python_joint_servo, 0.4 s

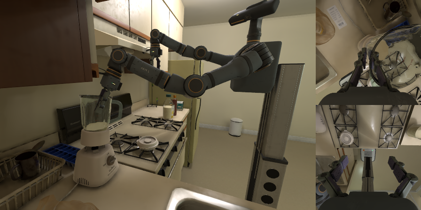R joints 98 -21 19 3 -116 22, 631 10 489, 0 0 -100, 0 -100 0, 106. L joints 57 27 57 4 -93 -139, 674 519 327, 30 31 -90, 85 -52 10, 9. Torso joints 937. Camera 232 966 479, 36 -91 -23, -93 -37 1
right.servo_j([1.705, -0.371, 0.324, 0.053, -2.018, 0.391])
right.gripper.move(0.106)
left.servo_j([0.990, 0.474, 1.002, 0.062, -1.622, -2.434])
left.gripper.move(0.009)
torso.move(0.937)

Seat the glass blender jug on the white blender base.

right.servo_j([1.706, -0.371, 0.323, 0.053, -2.018, 0.391])
left.servo_j([0.945, 0.484, 1.037, 0.091, -1.598, -2.410])
left.gripper.move(0.000)
